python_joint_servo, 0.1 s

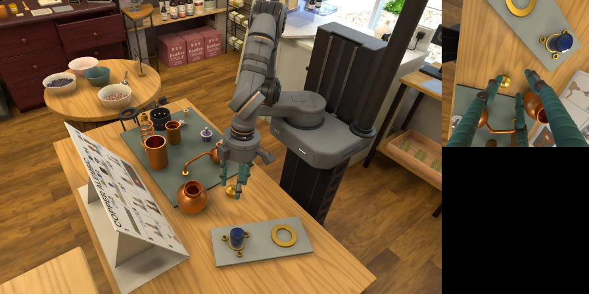R joints 37 -76 13 119 -16 52 54, 438 97 930, 7 2 -100, 46 89 5, 60. Torso joints 705. Base. Camera 827 571 1641, -43 -61 -67, -83 56 1
arm.servo_j([0.642, -1.320, 0.230, 2.071, -0.281, 0.902, 0.947])
arm.gripper.move(0.060)
torso.move(0.705)
base.move(0.000, 0.000, 0.000)

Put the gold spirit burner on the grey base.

arm.servo_j([0.673, -1.309, 0.231, 2.098, -0.263, 0.916, 0.738])
